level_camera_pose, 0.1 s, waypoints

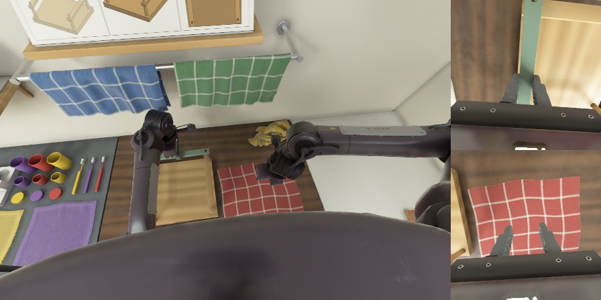R 148 623 254, -4 97 26, 99 1 13, 44. L -191 651 353, 6 100 0, 14 -1 -99, 21. Base. Head -8 60. Camera 1556, 0 87 50, 100 0 0
R537656313496597526599501513044 L452663338506600500514499401021 B500500500 E500500

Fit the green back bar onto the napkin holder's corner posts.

L452663338505600500514500401017 E500499
